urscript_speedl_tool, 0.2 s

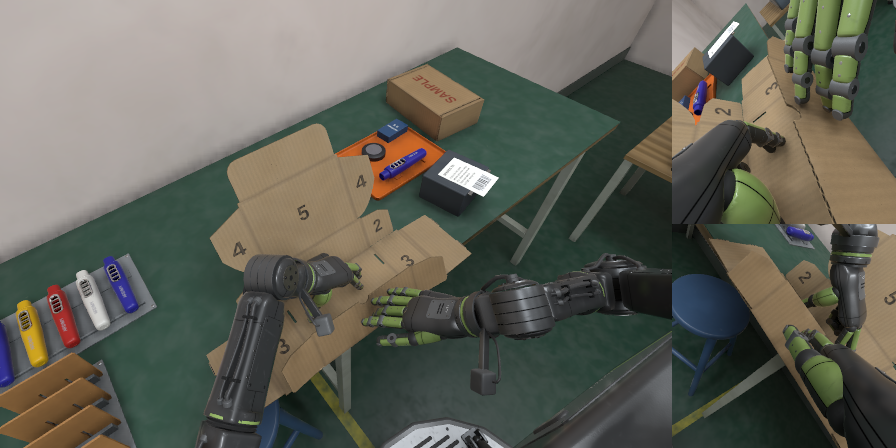R 124 652 267, 0 100 2, -90 -1 44, 20, tips 55 104 74, 27 143 97, -1 134 118, -18 144 99, -40 123 85. L -24 680 371, -2 100 6, -77 2 -64, 96, tips 17 10 122, 24 -106 124, 7 -107 125, -10 -40 66, -22 -39 59. Base. Camera 1445, -2 77 64, 100 3 0

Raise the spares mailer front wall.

speedl(in_tool([0.019, -0.064, -0.108, 0.42, -0.03, -0.05]), a=5) # right
rq_move(189) # right
set_thumb([0.000, 0.000, 0.000]) # right
set_index([0.000, 0.000, 0.000]) # right
set_middle([0.019, 0.073, -0.053]) # right
set_ring([0.001, 0.005, -0.005]) # right
set_little([0.000, 0.000, 0.000]) # right
speedl(in_tool([0.000, 0.000, 0.000, 0.00, 0.00, 0.00]), a=5) # left
rq_move(25) # left
set_thumb([-0.008, 0.000, -0.001]) # left
set_index([0.000, 0.000, 0.000]) # left
set_middle([0.000, 0.000, 0.000]) # left
set_ring([0.000, 0.000, 0.000]) # left
set_little([0.000, 0.000, 0.000]) # left
set_base([0.000, 0.000, 0.00])
